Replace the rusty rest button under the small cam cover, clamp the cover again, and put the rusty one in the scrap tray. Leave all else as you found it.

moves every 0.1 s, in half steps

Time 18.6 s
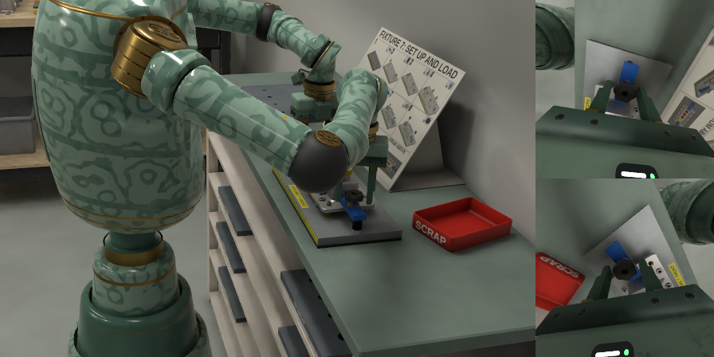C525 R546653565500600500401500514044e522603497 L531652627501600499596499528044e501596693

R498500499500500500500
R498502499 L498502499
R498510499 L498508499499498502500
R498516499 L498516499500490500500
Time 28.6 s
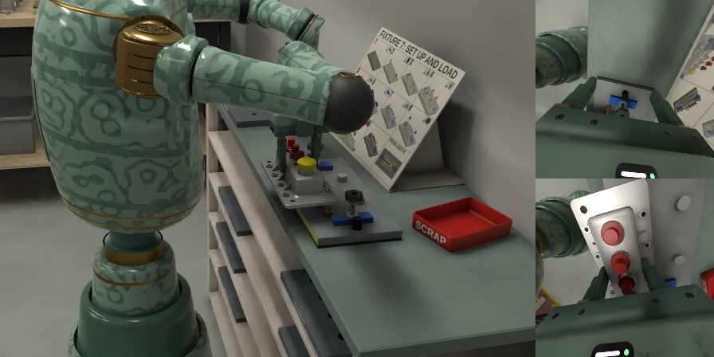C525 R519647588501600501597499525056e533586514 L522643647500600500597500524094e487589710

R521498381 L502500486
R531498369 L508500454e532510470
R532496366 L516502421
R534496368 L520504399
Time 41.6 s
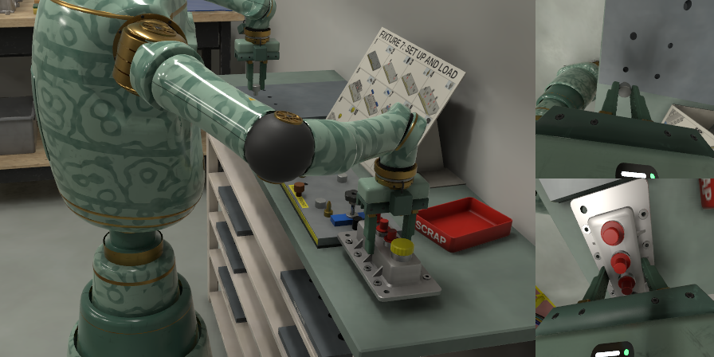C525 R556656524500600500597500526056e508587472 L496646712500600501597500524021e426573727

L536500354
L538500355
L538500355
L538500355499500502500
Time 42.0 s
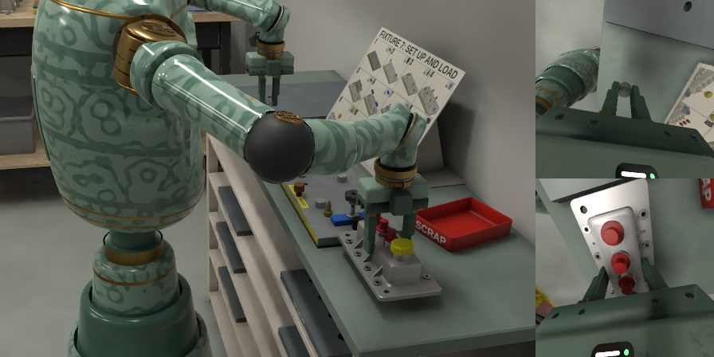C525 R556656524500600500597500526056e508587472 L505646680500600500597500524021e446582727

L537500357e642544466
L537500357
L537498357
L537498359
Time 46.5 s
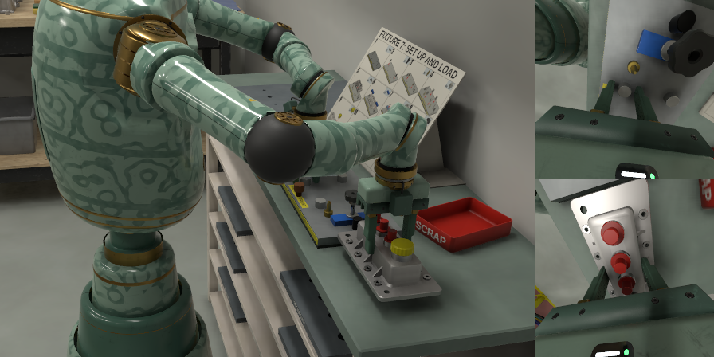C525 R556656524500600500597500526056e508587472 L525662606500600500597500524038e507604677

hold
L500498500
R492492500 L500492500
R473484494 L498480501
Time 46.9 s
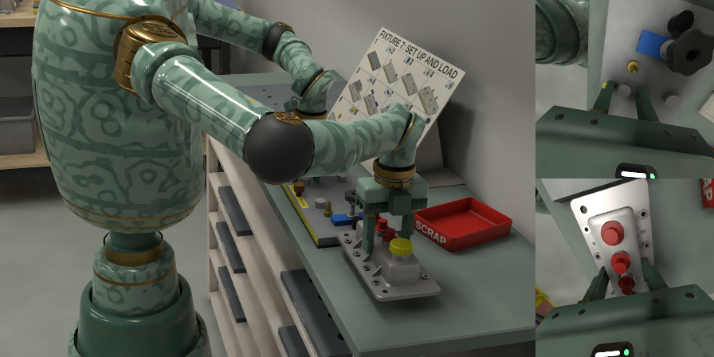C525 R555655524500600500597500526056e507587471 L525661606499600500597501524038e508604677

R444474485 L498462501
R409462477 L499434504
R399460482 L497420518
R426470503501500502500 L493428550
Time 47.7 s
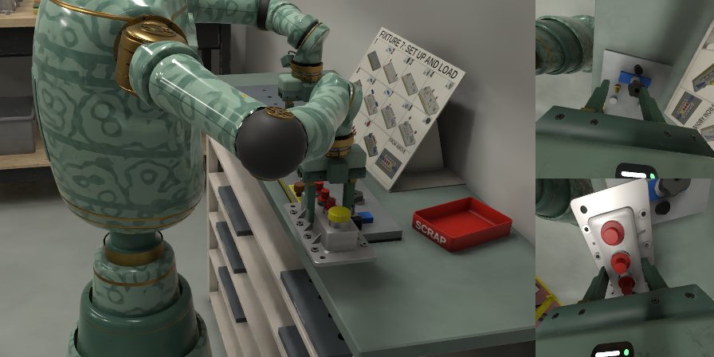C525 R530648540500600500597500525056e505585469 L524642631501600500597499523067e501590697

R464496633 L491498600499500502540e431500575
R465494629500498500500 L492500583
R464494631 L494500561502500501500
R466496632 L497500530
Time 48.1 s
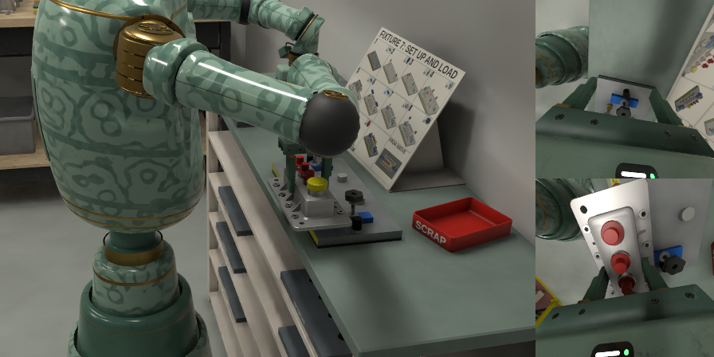C525 R522648569500600499597500525056e525587493 L522642647500600500597500523092e488590710

R467496624
R471494608
R487494586
R519494554
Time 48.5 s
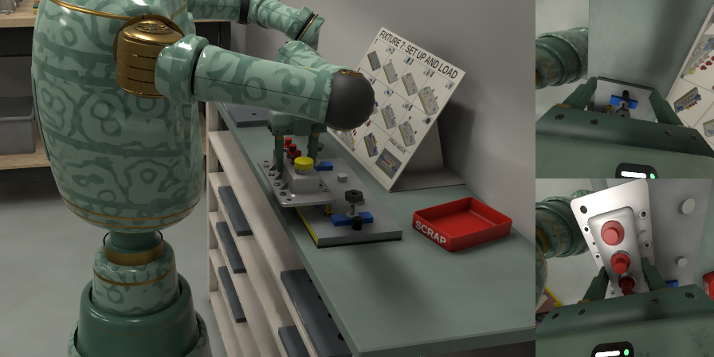C525 R518648591500600500597500526056e533586519 L522642647500600500597500523092e487589710

R550494528
R568494516
R573494516
R566494516
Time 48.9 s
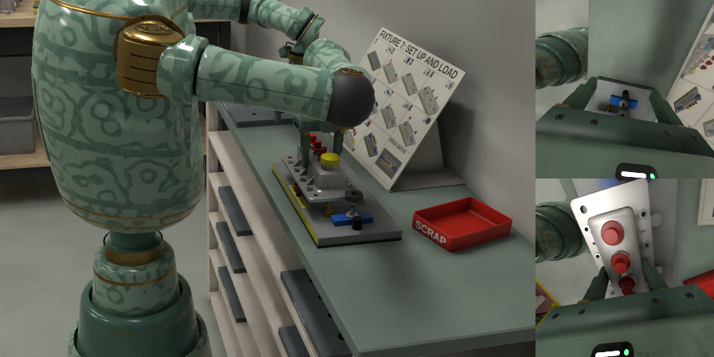C525 R532647595499600500597501526056e534586522 L522642647500600500597500523092e487589710

R551496511
R528496504
hold
R501494498
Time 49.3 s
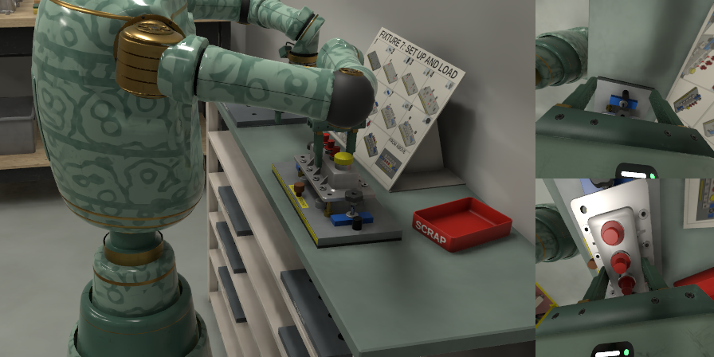C525 R537648596500600500597500526056e534587524 L522642647500600500597500523092e487589710

hold
hold
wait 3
R498498499
R498502499
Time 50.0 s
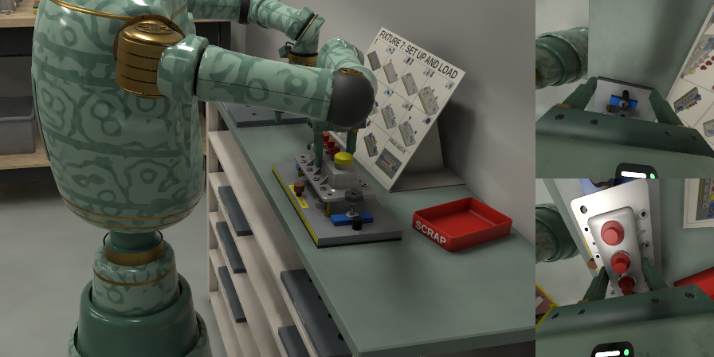C525 R537648596500600500597500526056e534587524 L522642647500600500597500523092e487589710

R498504499
R498504499
R498506499e498514499
R498506499
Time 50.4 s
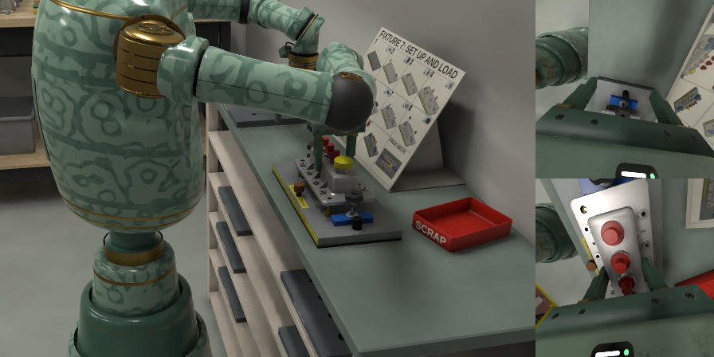C525 R537650596500600500597500526056e533589524 L522643647500600500597500523092e487589710

R498506499
R500504500
R498506499
R498506499
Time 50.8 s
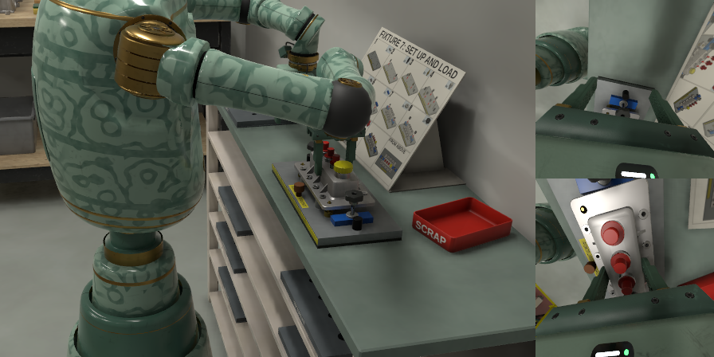C525 R537652596500600500597500526056e533591524 L522642647500600500597500523092e487589710

R498504499
R498500499
hold
hold
R498502499500500500536
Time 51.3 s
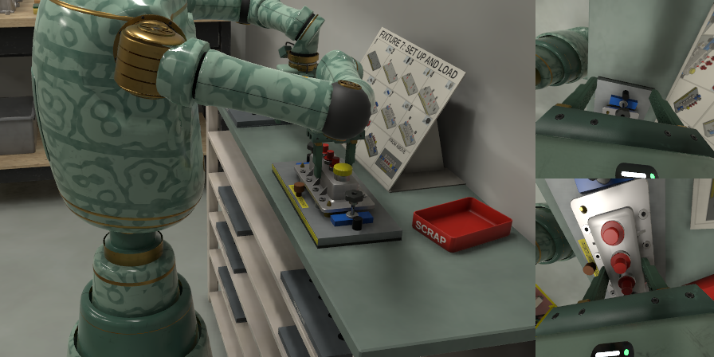C525 R537654596500600500597500526056e533592524 L522642647500600500597500523092e487589710

hold
hold
hold
R502498494
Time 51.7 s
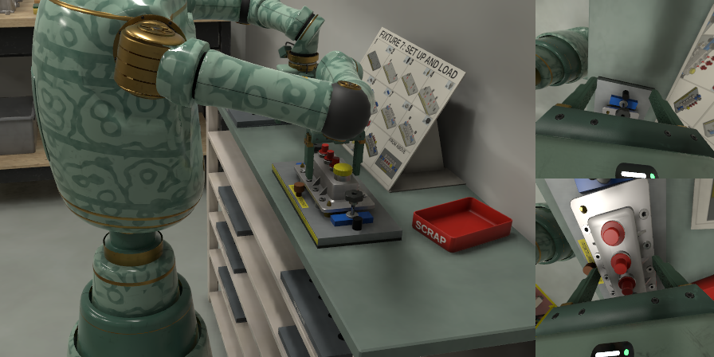C525 R537654596500600500597500526092e533592524 L522643647500600500597500523092e487589710

R504498478
R510498455 L501498496
R519496422 L507498485
R526496399 L513498471
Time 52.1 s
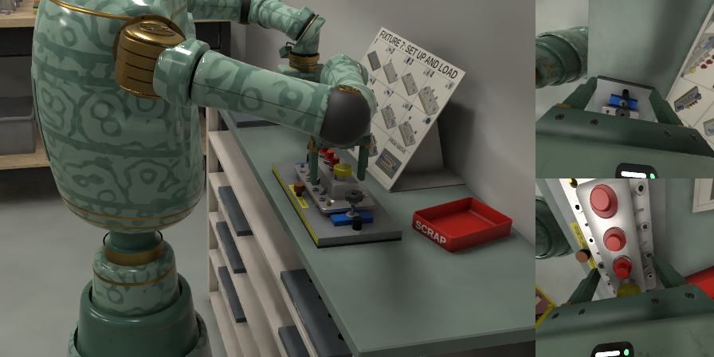C525 R540653586500600500597500526092e532592514 L523642646500600500597500523092e488590709

R527496391 L522500448
R524496401 L528502435
R519496424 L528510435
R510498453 L523520446
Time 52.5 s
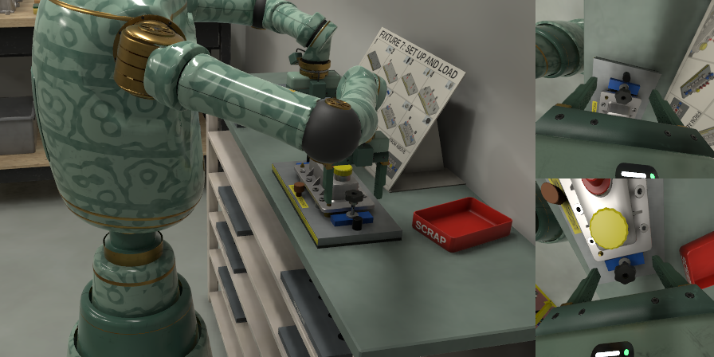C525 R546653565500600501597500526092e526591496 L529644633500600500597500523092e499590699

R504498480 L511534470
L503538490
L500522500
L500508500
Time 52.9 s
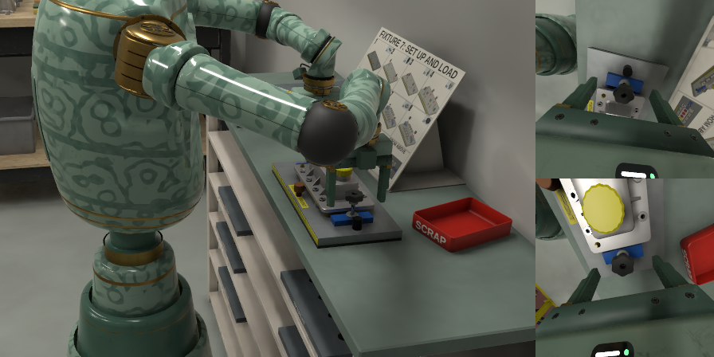C525 R546653563500600500597500526092e525590494 L530650629500600500597500523092e501595695

hold
hold
hold
hold
hold
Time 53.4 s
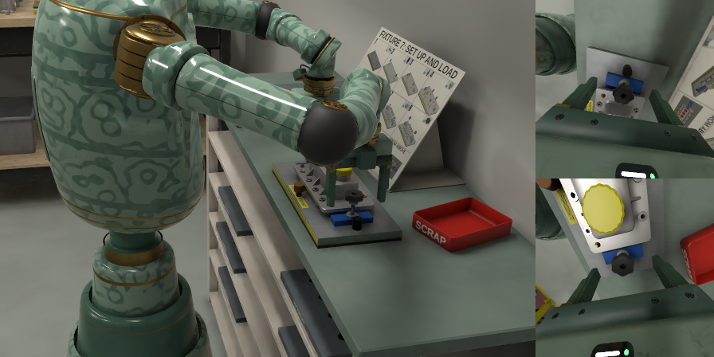C525 R546653563500600500597500526092e525590494 L531650629500600500597500523092e500595695

R498510499 L498510499500502500500
R498526501501498498500 L498526499500506500500
R498542501 L498544499500506500500
R500550500500498500500 L500554500e488544492
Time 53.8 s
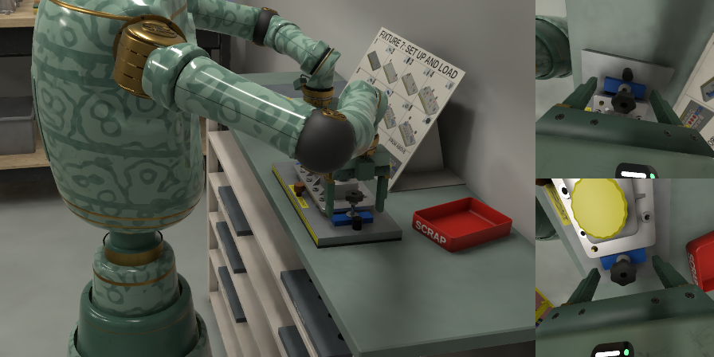C525 R546660563500600500596500527092e524594494 L530658629500600500598500520092e500599694

R500536500 L500540500
R498516501 L498520499
hold
R498500499500500500478 L498502499501500498478
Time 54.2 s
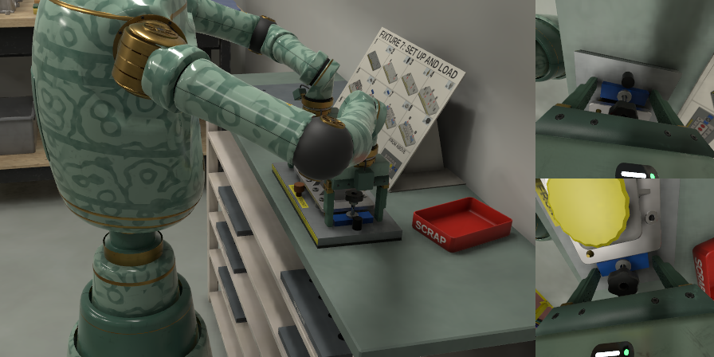C525 R546663563500600500596500527089e523597495 L530662629500600500598500520092e498604694

hold
hold
hold
L498498499
R498494499 L498492499
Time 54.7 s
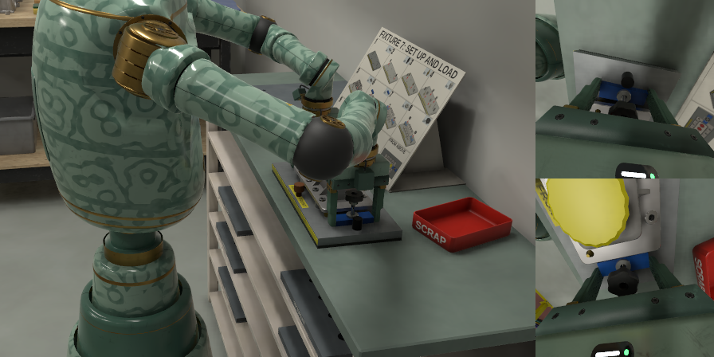C525 R546663563500600500596500527079e523597495 L531662629501600500598499520079e498604694

R498486499 L498486499
R500474500 L498476499
R500468500 L498468499
R500472500501500496500 L500472500501500498500
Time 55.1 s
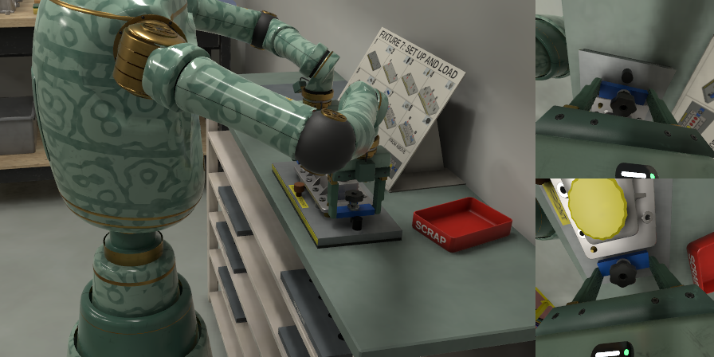C525 R546658563500600500596500527079e524594495 L531657629501600500598499520079e499601694

R500482500502498494500 L500482500501504496500
R500490500501488496500 L502490501501514496500
R502492501500472500500 L502492499498528499500
R503492503499448502500 L502492499498550501500
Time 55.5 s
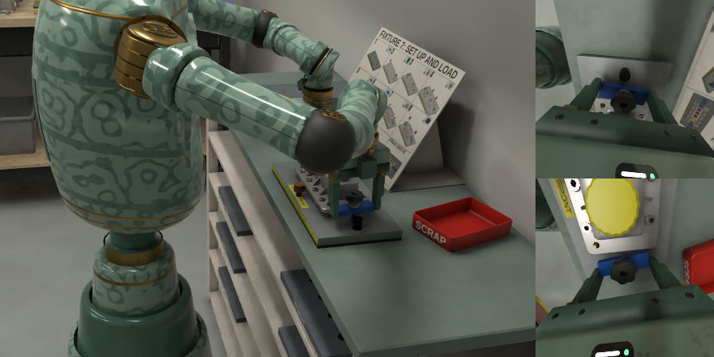C525 R546657563501600501591499542079e524594494 L531656629501600500600499504079e499600694

R503492503498430501500 L502492499499568502500
R503492503498422501500 L503492497499576504500
R503492505498424501500 L503492497499574504500
R501492504500442500500 L502490499498556499500
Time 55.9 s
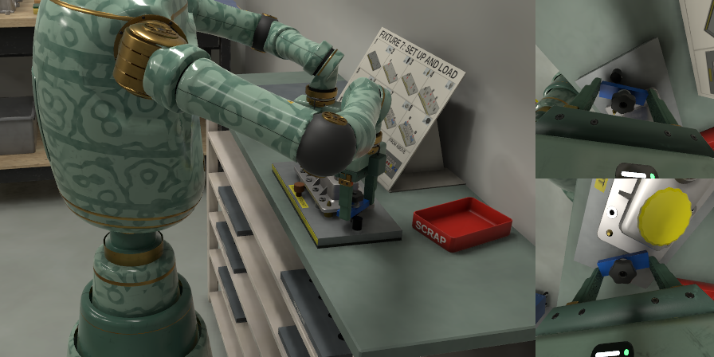C525 R547657564500600499554501584079e524596496 L532656628500600501587501451079e499602693

R501492502502462499500 L501490498498538499500
R500492500501480498500 L499492498498520499500
R500494500500494500517 L498492499498506499517
hold
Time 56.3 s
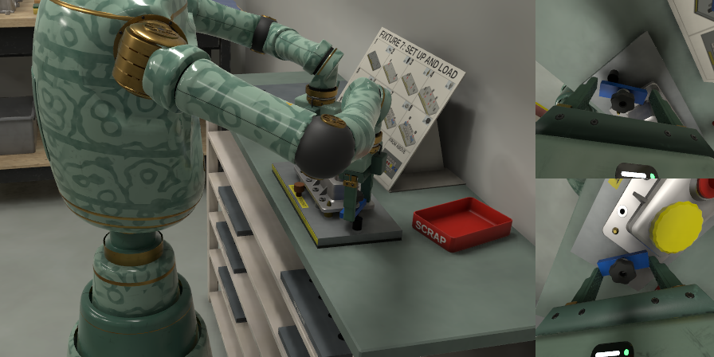C525 R548657564500600501542500591095e524596496 L533656628501600500580499440096e499603693

R498494499500502500500
hold
R498500499500504500500 L498502499500496500500
R499500498500518500500 L498500501502482501500
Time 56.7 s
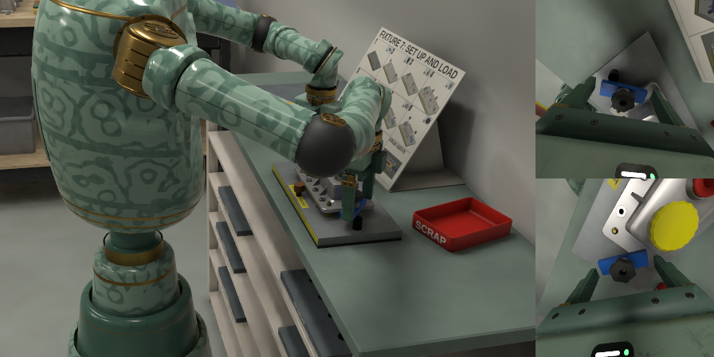C525 R547657564500600500545500589096e524596496 L532656628501600500582499443096e499603693

R497500497500538500500 L495500503502464501500e499500502
R495500496500566500500 L493500502500434500500
R495498496500590500500 L494500500500408500500
R493500502500600500500 L495500496502398501500
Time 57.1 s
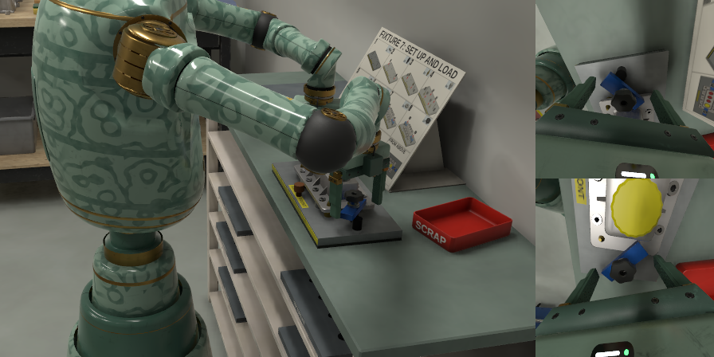C525 R547657564500600500586500551096e524594495 L531656628500600500600500495096e499601694

R491502508500598500500e503496505 L497502491502402501500
R493502508501576498500e503498505 L499502489502426501500
R494502506500550500500 L498500491500450500500
R497500503500524500500 L499498496500476500500
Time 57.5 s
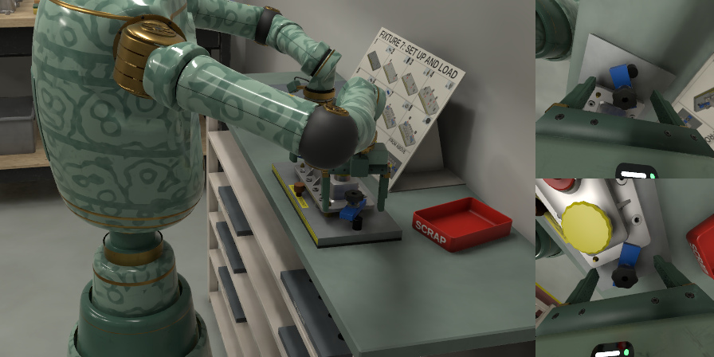C525 R545658565500600500600500504096e525593496 L531656626500600500590500544096e501598693

R500498500500506500460 L498498499500494500460
R500498500500500500460 L498500499500500500460
R498498499500500500462 L498500499500500500465
hold
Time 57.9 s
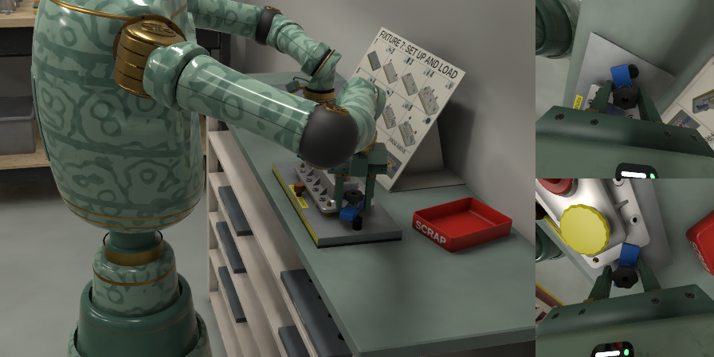C525 R545657565500600500600500502044e525593496 L531656626500600500589500545044e501598692

R500500500500496500500 L500498500500504500500
R500500500500482500500 L500498500500518500500
R498498499500464500500 L498498499498536499500
R498498499500434500500 L498500499498566499500e494520500
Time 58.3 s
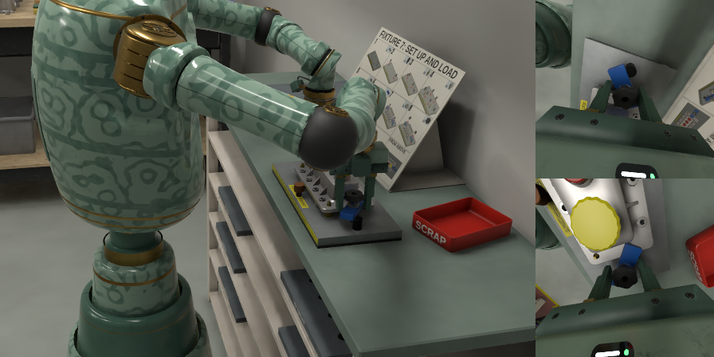C525 R545657565500600500597500523044e525593496 L531656626500600500597500526044e501598693

R498500499500412500500 L498500499500590500500
R500500500500416500500 L500500500500586500500
R500498500500432500500 L500498500498566499500
R498494501500462500500
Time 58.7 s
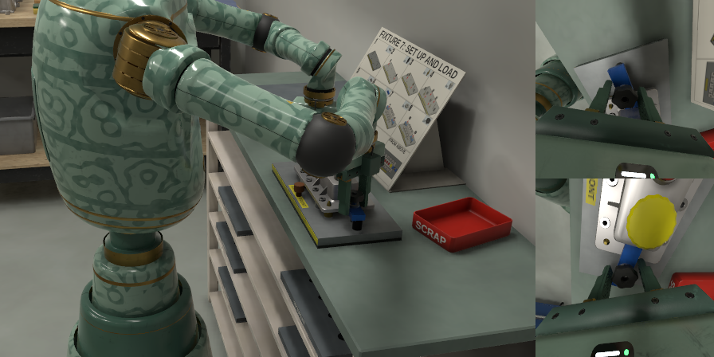C525 R545657565500600501569500572044e524596496 L531656627500600500596500470044e500602692

R498488501 L498494499500492500500
R500480500500502500500 L498482499502448501500
R501476498500500500500 L498474499502414501500
R498484499500476500500 L500478500502398501500e508470502
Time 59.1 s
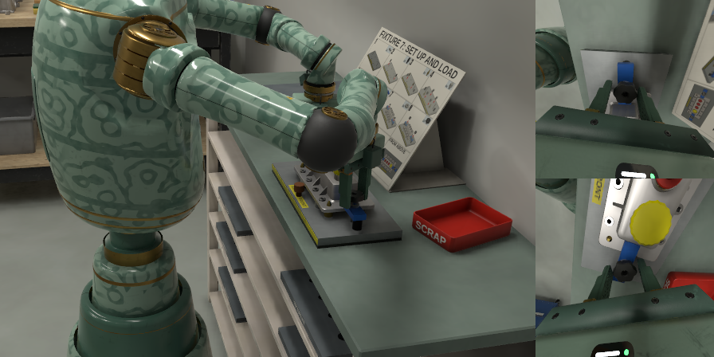C525 R545653565500600501566499575044e525594496 L531653626500600500599500516044e501598693

R498494501498446499500 L500490500502394501500e506476502
R499498502498420499500 L500496500502394501500e506478502
R500500500500402500500 L500498500500394500500
R498500499500394500500 L500498500502394501500
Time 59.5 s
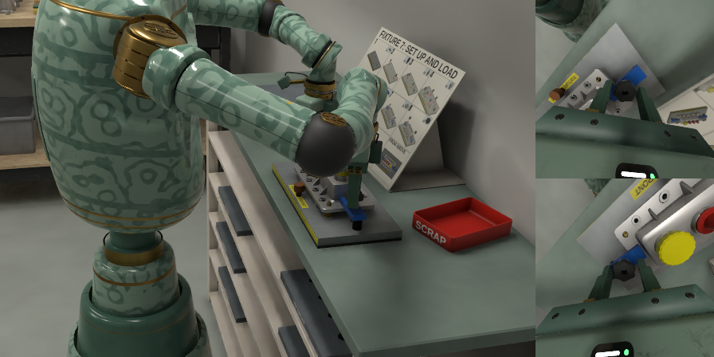C525 R545653565500600500507500600044e524596496 L531652626500600500556500583044e502593693

R498498499500396500500 L499498502502394501500
R498498499500404500500 L498500501502394499500e501486502
R498500499498416499500 L498500499501402498500
R500500500498448499500 L498500499500430500500
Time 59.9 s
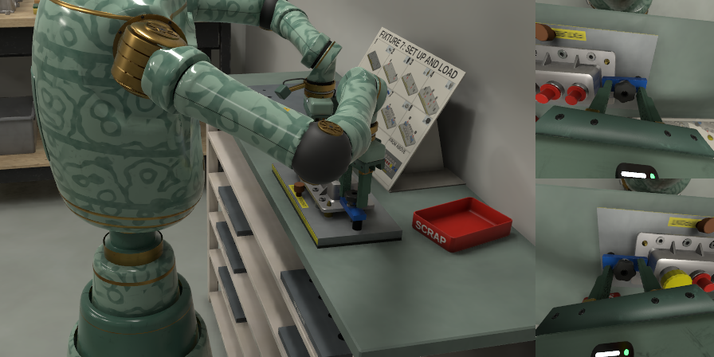C525 R545653565500600500443500582044e523599496 L531652626500600500484500599044e503589693

R500500500500480500500 L500498500500460500500
L500498500500484500500
L500498500500496500500
hold
hold
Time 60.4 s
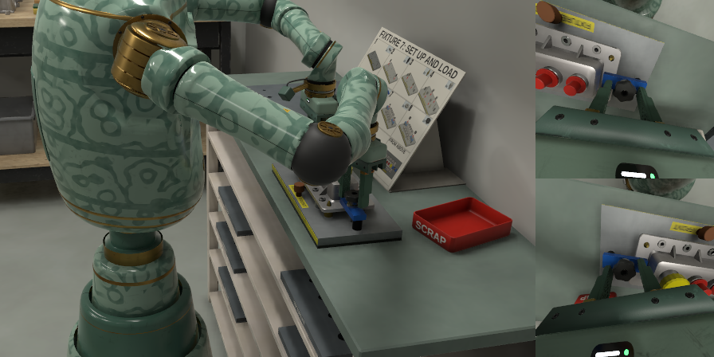C525 R545653565500600500440500580044e523599496 L531652627500600500472500596044e504587693

L498500499
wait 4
R501498498500498500460 L499500498500500500460
R499498498500498500460 L499500498500500500460
R498498499500502500464 L500500500500502500464
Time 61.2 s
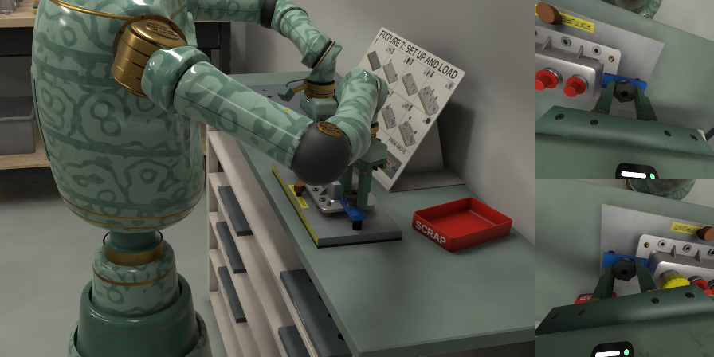C525 R545653565500600500439500579036e523599496 L531652626500600500472500596034e504587693

R498498499500516500500 L501500498500516500500
R498498499500536500500 L501500498498534499500
R499498498500566500500 L501500498498562501500
R499498498500592500500 L499500498498584501500
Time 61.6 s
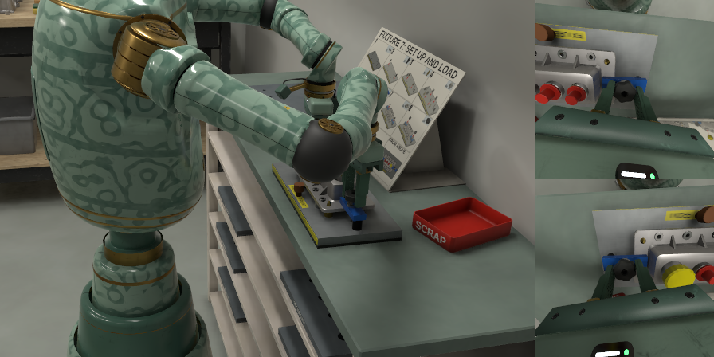C525 R545653565500600500464500593036e524598496 L531652627500600501499499600034e504588693

R499498498500602500500e502488499 L499500498498594501500
R499498498500604500500 L499500498498598501500
R501498498500606500500 L499500498498598501500
R501498498502606501500 L499500496496598501500
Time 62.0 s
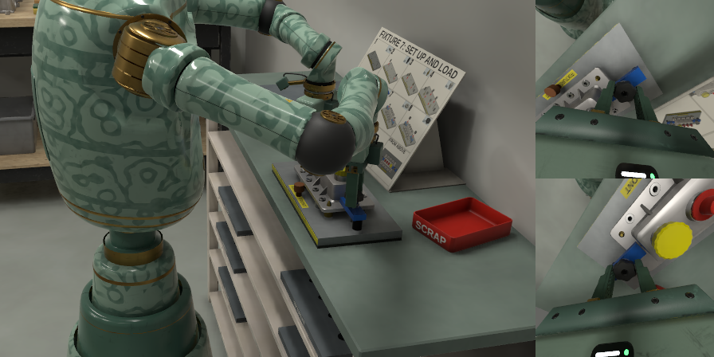C525 R545653565500600500541500591036e524595496 L531652627501600501565499576034e503592693

R501498498502604499500 L499500496497598503500e494528500
R501498498501606498500 L499500496497598503500
R501498498501604498500 L497500495497598503500
R501498498501602498500 L497500495497596503500
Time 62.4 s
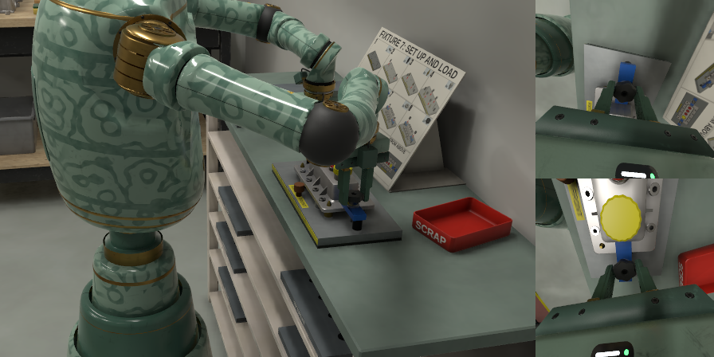C525 R545653565499600500594501533036e525591496 L531652627501600502599498512034e502597692

R501498498501604498500 L497500495496596505500
R501498498501606498500 L497500495496598505500
R501498498501604498500 L497500495497598503500e491530495
R501498498501604498500 L497500495497600503500
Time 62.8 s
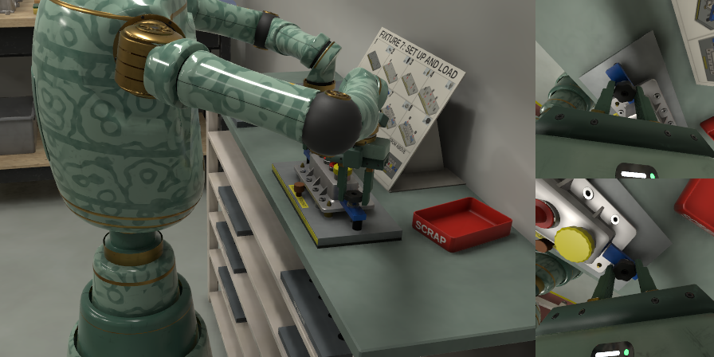C525 R545653565500600500590501456036e526587496 L531652627501600501582499442034e500602692

R501498498501604498500 L495500494499598504500
R501498498500604500500 L495500494499598504500
R501498498500604500500 L495500496499598504500
R501498498500604500500 L495500496499598504500
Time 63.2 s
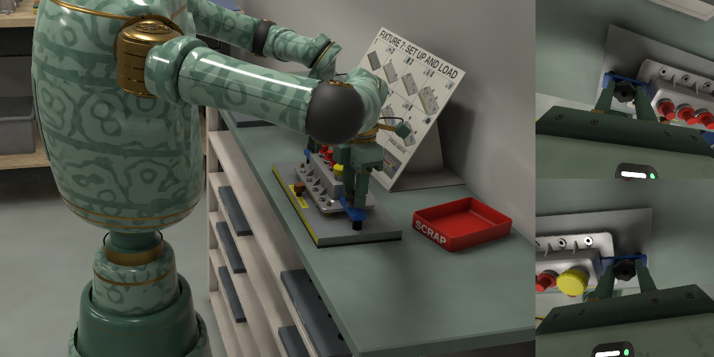C525 R545653565500600500532500405036e527583496 L531652627501600501522500402034e499606691

R501498498500606500500 L495500496499598504500e492526491
R501498498501604498500 L495500496499598504500
R501498498501602498500 L495500496497596503500
R501498498501594498500 L495500496498588501500
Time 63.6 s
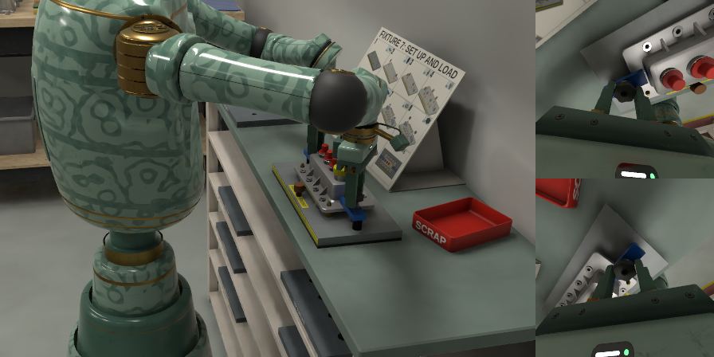C525 R545653565500600500455500411036e528579497 L531652627501600501451501413034e497611689

R501498498501564498500 L495500496498562501500
R501498498501534498500 L497500497497534503500
hold
L496500499499506502500
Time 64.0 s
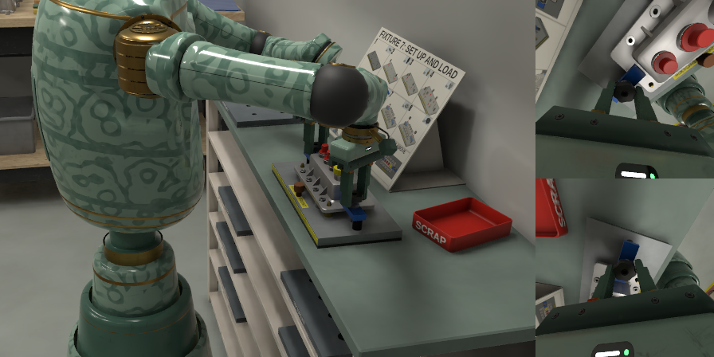C525 R545653565500600500429499429036e528577498 L531652626501600500428501430034e497612688

hold
R501498498501502498500
R501498498501506498500
R501498498501518498500
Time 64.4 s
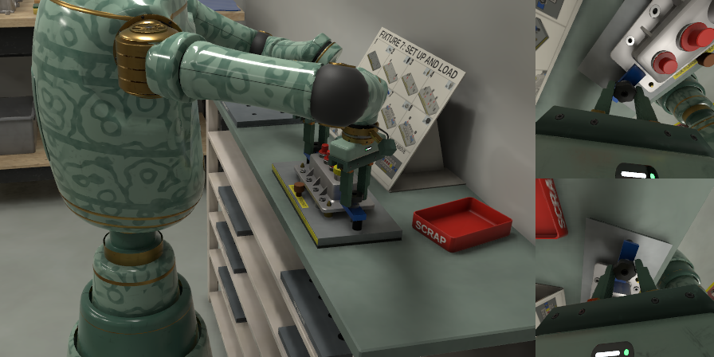C525 R545653565500600500427499432036e528577498 L531652626501600501428501431034e497612688

R501498498501530498500
R501498498501536498500
R501498498501536498500
R501498498501524498500
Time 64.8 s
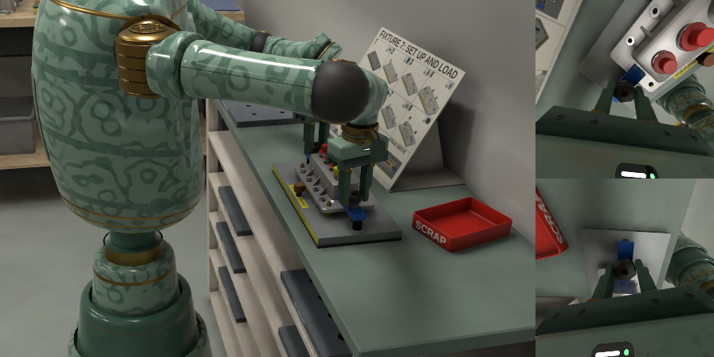C525 R545653565499600500413499450036e528576498 L531652626501600500428501431034e497612689

hold
hold
L498498499500500500500
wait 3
R501498498501502498516 L498498499500500500518
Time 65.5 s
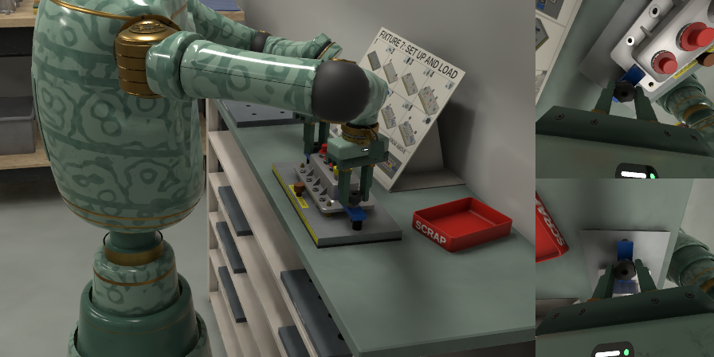C525 R545653565499600500413499452036e528576498 L531652626501600501428501431034e497612689

hold
hold
hold
R500498500
R498488499 L498490499499502502500
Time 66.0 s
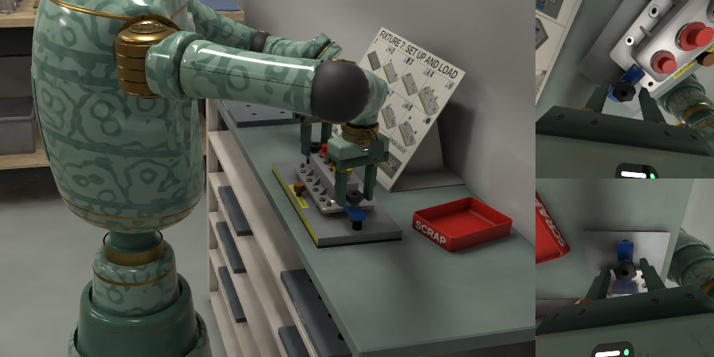C525 R546653565500600500412500452052e528576498 L531652626501600500428501431052e497612689

R498474499 L496476499
R497456503500498500500 L498454501
R494442506499494502500 L495434503
R476456524500466500500 L480422517
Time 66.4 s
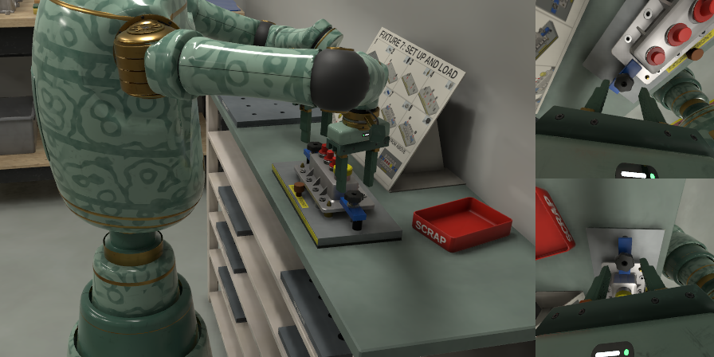C525 R545644565500600500413500451052e527570497 L531643627501600500427501432052e500604690

R454484547498432499500 L461422532499500502540
R439500563498410499500 L449438545499500502540
R432504571499400502500 L443460552499500502540
R430506573499396502500 L440478553499500502528
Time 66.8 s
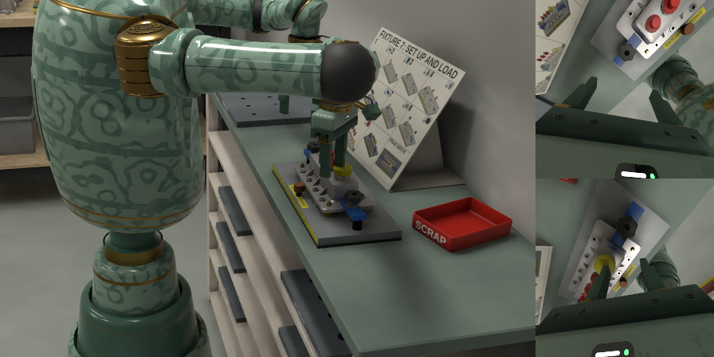C525 R533642578500600500459500409052e531571507 L521629636501600500427500432092e496592702

R428508572499396502500e520530573 L443492552e449496551
R442508560499416502500e513532560 L457500537
R461502538499442502500 L477500520
R480500517501472502500 L492500506
